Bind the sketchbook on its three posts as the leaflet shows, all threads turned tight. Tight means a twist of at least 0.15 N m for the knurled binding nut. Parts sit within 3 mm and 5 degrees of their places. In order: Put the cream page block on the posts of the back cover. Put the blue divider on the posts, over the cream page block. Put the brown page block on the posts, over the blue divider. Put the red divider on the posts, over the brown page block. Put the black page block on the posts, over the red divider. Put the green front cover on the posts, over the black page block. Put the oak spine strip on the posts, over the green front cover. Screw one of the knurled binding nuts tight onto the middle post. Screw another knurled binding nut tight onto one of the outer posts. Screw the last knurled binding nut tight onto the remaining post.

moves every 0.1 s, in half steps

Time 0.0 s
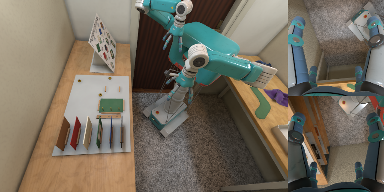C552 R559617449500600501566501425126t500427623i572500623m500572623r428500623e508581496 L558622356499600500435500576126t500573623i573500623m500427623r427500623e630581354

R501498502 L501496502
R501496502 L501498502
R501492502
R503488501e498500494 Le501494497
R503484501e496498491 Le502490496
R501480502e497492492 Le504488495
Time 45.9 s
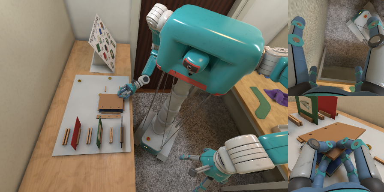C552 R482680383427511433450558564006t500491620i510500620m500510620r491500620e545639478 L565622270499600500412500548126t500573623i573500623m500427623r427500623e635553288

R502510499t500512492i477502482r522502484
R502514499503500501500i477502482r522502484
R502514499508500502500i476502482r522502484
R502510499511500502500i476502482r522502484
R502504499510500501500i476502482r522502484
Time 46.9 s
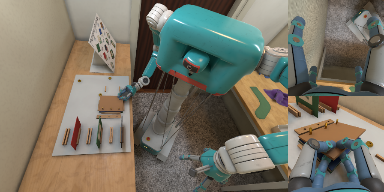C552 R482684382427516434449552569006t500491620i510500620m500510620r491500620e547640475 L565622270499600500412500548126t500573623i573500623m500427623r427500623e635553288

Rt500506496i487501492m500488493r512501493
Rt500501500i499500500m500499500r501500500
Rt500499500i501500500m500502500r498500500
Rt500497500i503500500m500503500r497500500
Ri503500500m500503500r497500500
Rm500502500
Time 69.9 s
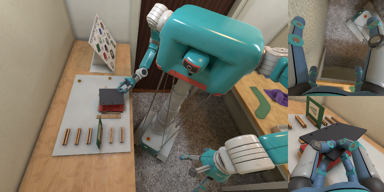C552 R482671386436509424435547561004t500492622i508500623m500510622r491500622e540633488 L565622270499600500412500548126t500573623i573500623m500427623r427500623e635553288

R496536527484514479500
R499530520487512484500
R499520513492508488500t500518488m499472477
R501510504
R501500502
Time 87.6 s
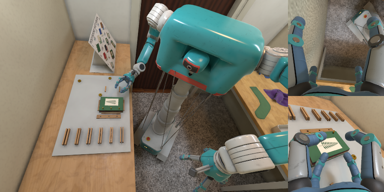C552 R481669390448517416424534555050t500468623i531500623m500531623r468500623e532627495 L565622270499600500412500548126t500573623i573500623m500427623r427500623e635553288

R481496474515458523500
R481494472515460523500
R483492468515460526500
R483492463516458528500
R482490462518458527500
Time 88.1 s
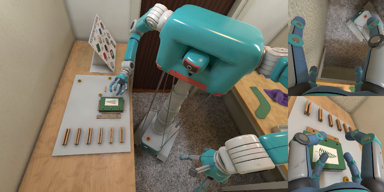C552 R477668381479522405403507523050t500468623i531500623m500532623r468500623e499621494 L566622270499600500412499548126t500573623i573500623m500427623r427500623e635553288

R484490458519460528500
R486488454519460533500
R487488451519458536500
R488488450520458537500
R487488448522460541500
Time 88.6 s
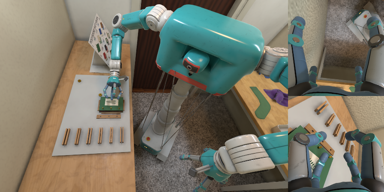C552 R474667369506537407404476484050t500468623i531500623m500532623r468500623e471610481 L565622270499600500412500548126t500573623i573500623m500427623r427500623e635553288

R490490449522462543500
R493492450523462545500
R493494454521462546500
R493496457521464546500
R495502463524464547500
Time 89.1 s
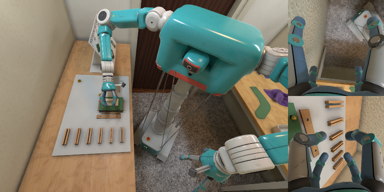C552 R472666356516560422434448446050t500468623i532500623m500532623r468500623e454599461 L565622270499600500412500548126t500573623i573500623m500427623r427500623e635553288

R500508467524462547500
R500512471523460542500
R502514474524458539500
R501516480524456539500
R503520483524456537500
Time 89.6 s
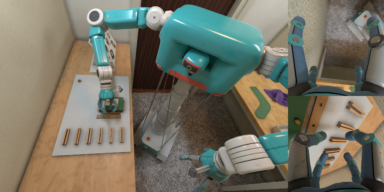C552 R471671349513581443483446418050t500468623i532500623m500532623r468500623e448593441 L565622270499600500412500548126t500573623i573500623m500427623r427500623e635553288

R504522488525456534500
R502522492527454530500
R500520493528452527500
R500518493527450526500
R499518496527448523500
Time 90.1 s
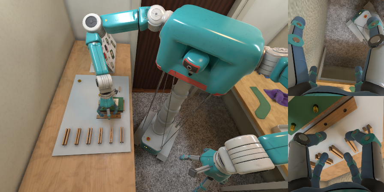C552 R471678347508595470534469411050t500468623i532500623m500532623r468500623e447592423 L565622270499600500412500548126t500573623i573500623m500427623r427500623e635553288

R499516498528448520500
R499510498528450517500
R499506498526452514500
R499504498521462510500
R500502500516474506500
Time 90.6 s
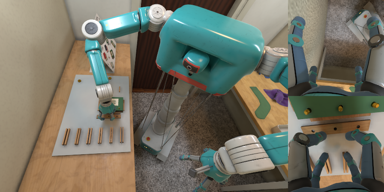C552 R470682347501600496573496432050t500468623i532500623m500532623r468500623e450592409 L565622270499600500412500548126t500573623i573500623m500427623r427500623e635553288

R500498500509484503500
hold
hold
R501508502
R504520502
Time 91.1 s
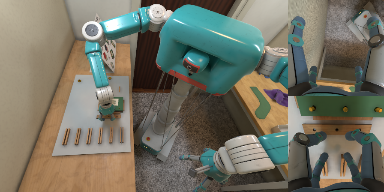C552 R470682347500600500578500437050t500468623i532500623m500532623r468500623e451593406 L565622270499600500412500548126t500573623i573500623m500427623r427500623e635553288

R504530502
R502532503
R502524503
R501512502
R502504499
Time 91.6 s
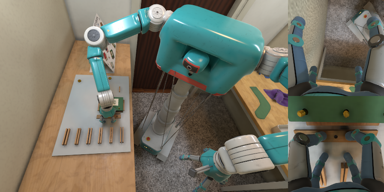C552 R470690347500600500577500437050t500468623i532500623m500532623r468500623e453597405 L565622270499600500412500548126t500573623i573500623m500427623r427500623e635553288

R501502494
R502502489
R503500486
R503500486i501500501
R502500489
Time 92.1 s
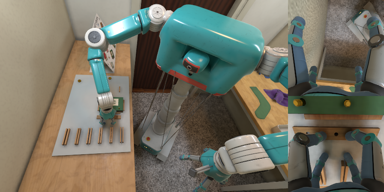C552 R471690345500600501577501437050t500468623i532500623m500532623r468500623e454598403 L565622270499600500412500548126t500573623i573500623m500427623r427500623e635553288

hold
hold
hold
R502498499
R503494501
R502492506i500500501
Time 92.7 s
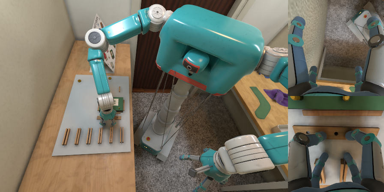C552 R471690344500600501578500437050t500468623i532500623m500532623r468500623e454598402 L565622270499600500412500548126t500573623i573500623m500427623r427500623e635553288

R499494513
R499496520
R498498523i500500499
R499500517
R499504513
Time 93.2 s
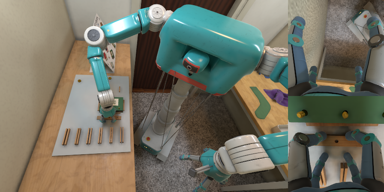C552 R471690348500600500577500437050t500468623i532500623m500532623r468500623e453597406 L565622270499600500412500548126t500573623i573500623m500427623r427500623e635553288

R502506506
R501506502
R502504499t500504499i495500499m500494499r505500499
R502502499t500508498i488500497m500488497r511500497
Rt500512496i483500495m500483494r517500495
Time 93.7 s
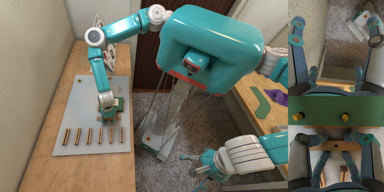C552 R471692348500600500577500437039t500473622i526500621m500525622r474500621e453598406 L565622270499600500412500548126t500573623i573500623m500427623r427500623e635553288

Rt500508498i489500497m500489497r511500497
Rt500503500i496500500m500496500r503500500
Rm500497500
Rt500501500i495500499m500496499r503500500e499494496
R501492502r503500499
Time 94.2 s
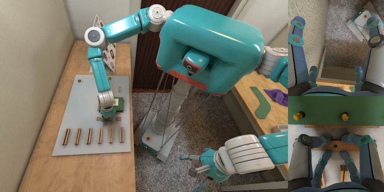C552 R471691348500600500577500437031t500477621i523500622m500522621r479500621e453597405 L565622270499600500412500548126t500573623i573500623m500427623r427500623e635553288

R499484503t500503499i494500498m500495498r504500499
R499468503t500503499i493500497m500493497r505500498
R501454504t500504499i492500497m500492497r506500498
R501444516t500505498i490500496m500491496r507500497
R503442529i489500495m500490495r508500496
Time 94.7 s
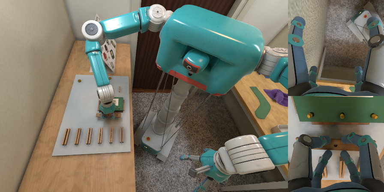C552 R471683349500600500577500437031t500478621i523500622m500522621r480500621e450592408 L565622270499600500412500548126t500573623i573500623m500427623r427500623e635553288

R502452547
R500466562
R502488568m500490496
R503506563
R502514547
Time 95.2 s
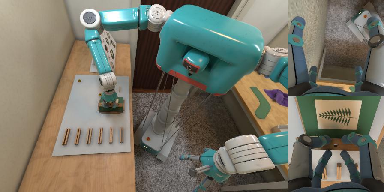C552 R471677366500600500577500437031t500478621i523500622m500522621r480500621e446585421 L565622270499600500412500548126t500573623i573500623m500427623r427500623e635553288

R502512528
R501506512
R501500504
hold
R501498502
hold
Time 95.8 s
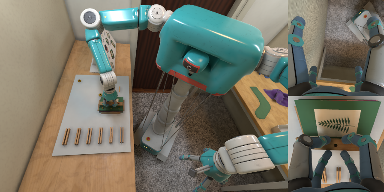C552 R471679368500600500577500437031t500478621i523500622m500522621r480500621e446586423 L565622270499600500412500548126t500573623i573500623m500427623r427500623e635553288

R503500493
R503500486501500502500
R505502478502498503500
R505504475504496502500
R504506485
